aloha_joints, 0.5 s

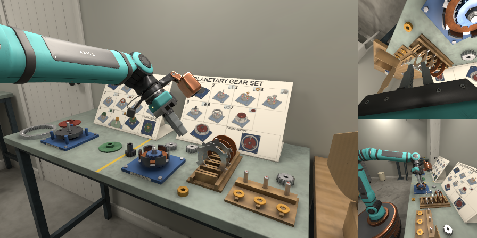R joints -2 -3 103 -39 76 46, 649 -117 157, 12 -61 -78, 62 67 -42, 20. Camera 104 -405 406, 83 45 -32, 47 -88 -1
[-0.034, -0.059, 1.806, -0.686, 1.327, 0.809, 0.18]

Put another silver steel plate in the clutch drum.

[0.203, 0.059, 1.562, -0.224, 1.504, 1.112, 0.18]
